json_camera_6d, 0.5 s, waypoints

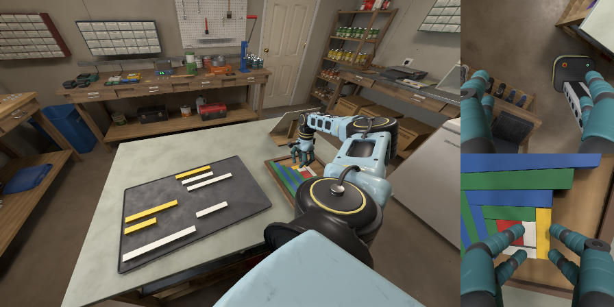R 351 44 764, 6 87 50, -28 -46 84, 28, tips 19 -22 131, 19 22 132, -19 22 131, -19 -22 131. L -530 334 94, 0 74 67, 68 -49 55, 112, tips 19 66 131, 19 -66 131, -19 -66 131, -19 66 131. Base. Head -47 42. Camera 615, 0 -74 -67
{"right": {"position": [0.351, 0.044, 0.764], "rotation": [-0.957, 0.193, -0.218, -0.285, -0.461, 0.841], "gripper": 0.028, "thumb": [0.019, -0.022, 0.131], "index": [0.019, 0.022, 0.132], "middle": [-0.019, 0.022, 0.131], "ring": [-0.019, -0.022, 0.131]}, "left": {"position": [-0.530, 0.334, 0.094], "rotation": [-0.735, -0.453, 0.505, 0.679, -0.492, 0.546], "gripper": 0.112, "thumb": [0.019, 0.066, 0.131], "index": [0.019, -0.066, 0.131], "middle": [-0.019, -0.066, 0.131], "ring": [-0.019, 0.066, 0.131]}, "base": [0.000, 0.000, 0.000], "head": [-0.825, 0.733]}

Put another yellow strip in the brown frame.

{"right": {"position": [0.352, 0.037, 0.757], "rotation": [-0.956, 0.197, -0.217, -0.286, -0.460, 0.840], "gripper": 0.028, "thumb": [0.019, -0.022, 0.131], "index": [0.019, 0.022, 0.132], "middle": [-0.019, 0.021, 0.131], "ring": [-0.019, -0.021, 0.131]}, "left": {"position": [-0.530, 0.335, 0.094], "rotation": [-0.735, -0.453, 0.505, 0.678, -0.493, 0.545], "gripper": 0.112, "thumb": [0.019, 0.066, 0.131], "index": [0.019, -0.066, 0.131], "middle": [-0.019, -0.066, 0.131], "ring": [-0.019, 0.066, 0.131]}, "base": [0.000, 0.000, 0.000], "head": [-0.810, 0.735]}
